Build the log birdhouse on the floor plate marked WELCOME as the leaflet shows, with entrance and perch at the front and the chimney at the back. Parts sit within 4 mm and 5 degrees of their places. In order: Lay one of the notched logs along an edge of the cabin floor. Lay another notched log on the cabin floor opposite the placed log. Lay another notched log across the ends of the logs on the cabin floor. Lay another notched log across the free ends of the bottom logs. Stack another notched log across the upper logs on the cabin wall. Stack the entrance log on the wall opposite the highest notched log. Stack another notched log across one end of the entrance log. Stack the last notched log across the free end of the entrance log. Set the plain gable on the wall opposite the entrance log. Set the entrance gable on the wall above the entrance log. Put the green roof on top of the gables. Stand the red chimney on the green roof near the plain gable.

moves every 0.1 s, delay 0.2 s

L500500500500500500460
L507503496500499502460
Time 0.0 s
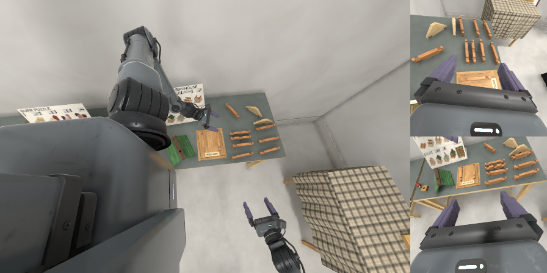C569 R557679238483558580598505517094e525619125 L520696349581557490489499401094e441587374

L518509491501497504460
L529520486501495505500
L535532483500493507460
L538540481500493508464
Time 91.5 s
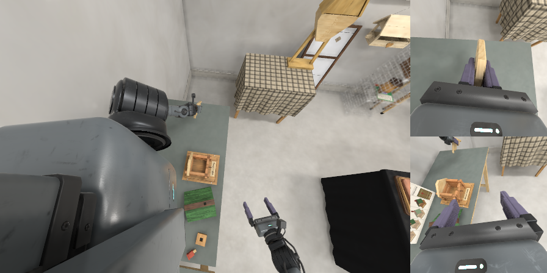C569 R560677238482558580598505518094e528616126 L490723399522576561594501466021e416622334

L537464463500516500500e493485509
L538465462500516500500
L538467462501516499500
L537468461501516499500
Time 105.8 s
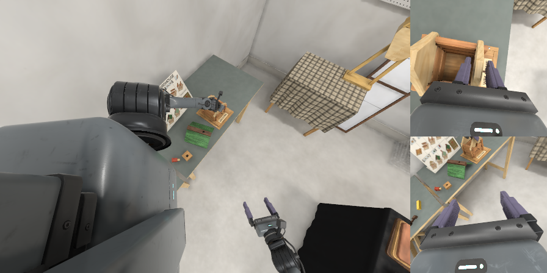C568 R562679237483558580598505518094e530618124 L535726402537580547578501437035e445630345

L507486448499514501500e480491500
L504495440499517501500e482492499
L500498440499519500500e482491500
L492500442499522500500e481487503
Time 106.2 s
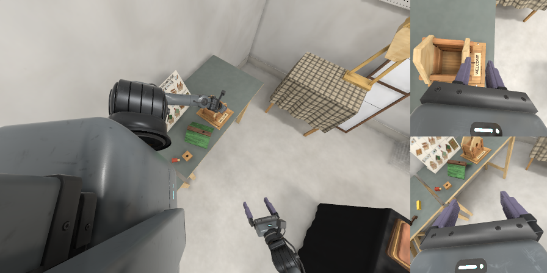C568 R562679237483558580598505518094e530618124 L538715384544581540566501425035e436625345

L483502443499525501500e480482506
L472504451499526501500
L463506463499526501500
L453507476500526502500
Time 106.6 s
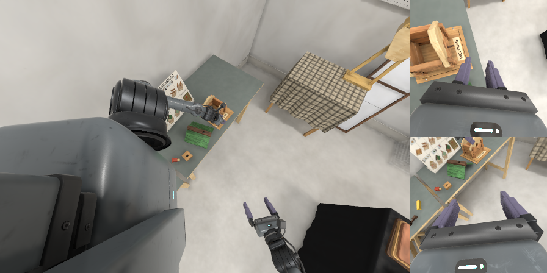C568 R562679237483558580598505518094e530618124 L532715359554582522537500407035e427617347

L447507488500526501500
L444508499499524501500e489465515
L444508507499520501500
L448509512500518501500
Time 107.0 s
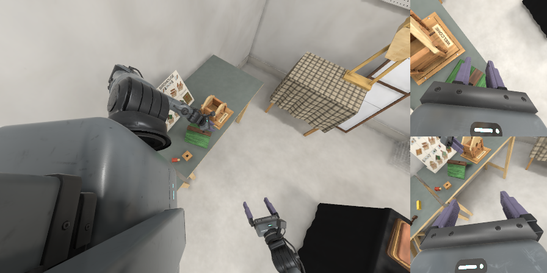C568 R562679237483558580598505518094e530618124 L511718350556583500499501400035e421602354

L454509515500516501500
L467509513500512501500
L479509509500509501500
L491506504
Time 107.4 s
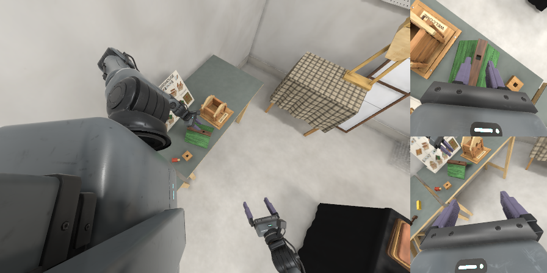C568 R562679237483558580598505518094e530618124 L491721354553583486475500403035e420595358

L498502501500501500500
hold
hold
L501500500500500500519
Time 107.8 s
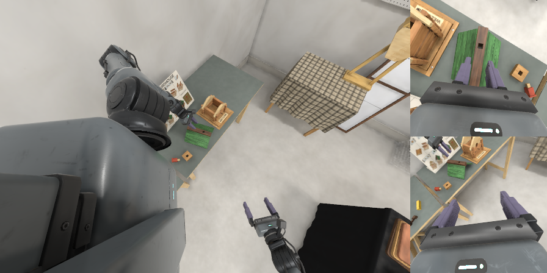C568 R562679237483558580598505518094e530618124 L486723357552584482467500406035e422594359

hold
hold
hold
hold
hold
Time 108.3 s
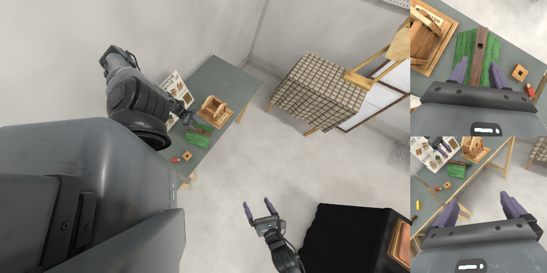C568 R562679237483558580598505518094e530618124 L486723357552584482467500406054e422594359

L501502500
L506511497
L512522495
L516527494
L516526494
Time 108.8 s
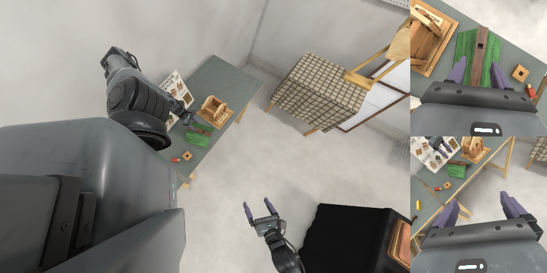C568 R562679237483558580598505518094e530618124 L488727356552584482467500406054e423600357

L512522495
L509516496
L505508499
hold
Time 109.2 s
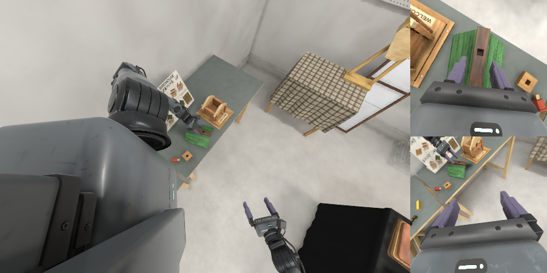C568 R562679237483558580598505518094e530618124 L493737354552584482467500406054e427609354

L499500501
hold
L500500500500500500460
L500500500500500500460
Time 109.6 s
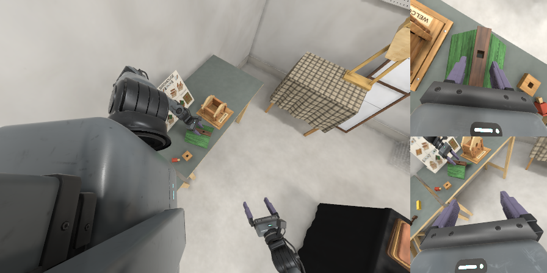C568 R562679237483558580598505518094e530618124 L495739353552584482467500406054e428611354

L500500500500500500460
hold
L500500500500500500461
hold
hold
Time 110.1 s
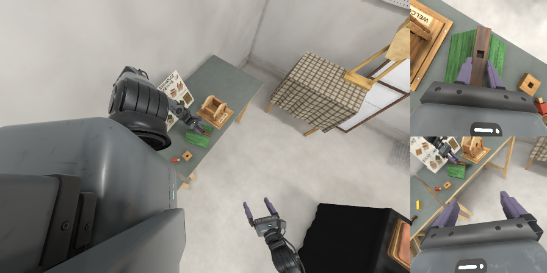C568 R562679237483558580598505518094e530618124 L495739353552584482467500406031e428611354

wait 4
L500486500
L501470501500499500500e489474510
L504455504500495500500e486463513
L509447506500490500500e485457513
L516448510500482500500e481467503
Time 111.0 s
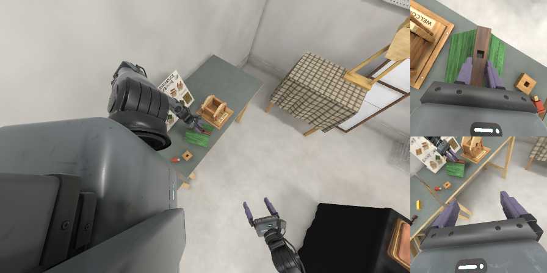C568 R562678237483558580598505518094e530618124 L495730354552584483469500405031e424601357

L521456514500475499500e467493478
L521466517500471499500e461516460
L519475519500471499500e470532454
L519481520500471499500e482539455
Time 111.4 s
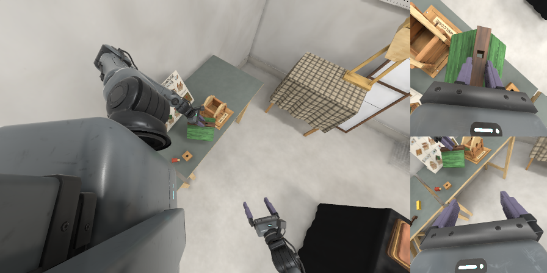C568 R562679237483558580598505518094e530618124 L502709359554584500499500400031e412596350

L518485519500471500500e495534467
L516488519500472500500e505528481
L515490521500472500500
L513492520500471500500
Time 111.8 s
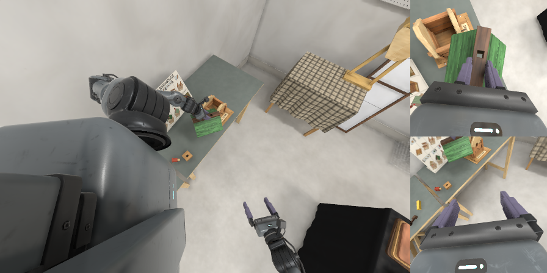C568 R562679236483558580598505518094e530618124 L510701367549584523542500409031e408610336

L512494520501471500500
L510496520501472500500
L509497521500472500500
L508498521500471500500
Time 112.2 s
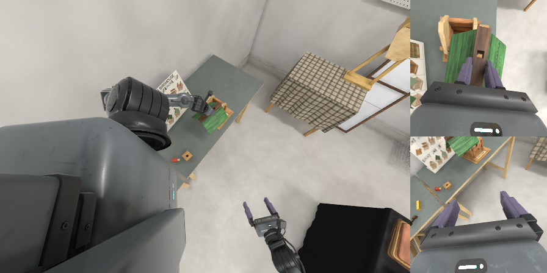C568 R562679237483558580598505518094e530618124 L515698375537584540573500432031e413619333

L507499521500471500500
L505500522500472500500
L504501522500472500500
L504502522501471500500
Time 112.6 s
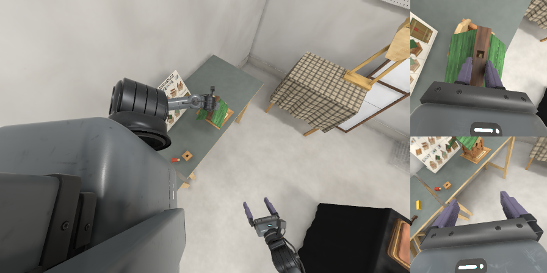C568 R562679237483558580598505518094e530618124 L518698386513584552597500475031e429632331

L503503522501471500500
L502504522500472500500
L501506522500472500500
L500507522500472500500
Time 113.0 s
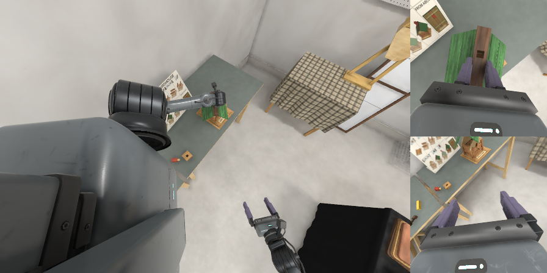C568 R562679237483558580598505518094e530618124 L520699395490584554598500519031e444637334

L499508522500472500500
L499511521500473500500
L498513520500475500500
L498514516500480500500
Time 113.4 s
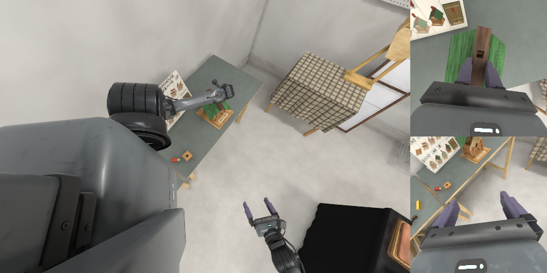C568 R562679237483558580598505518094e530618124 L519702404470584546584500554031e457638337

L499515511500486500500
L499510505501493500500
L500503501
L500500500
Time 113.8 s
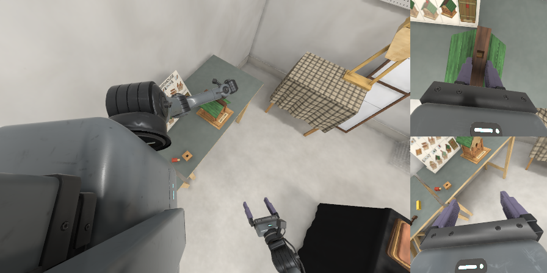C568 R562679237483558580598505518094e530618124 L519709411458584534563501577031e473636340

hold
hold
L500502500
L500504500499500500500
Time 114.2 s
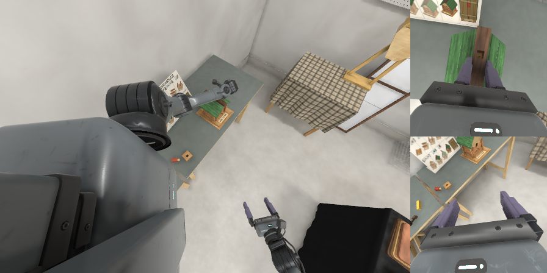C568 R562679237483558580598505518094e530618124 L519710411457584534562500578031e474636340

L501505500
L501505501
L500505501
L500505500
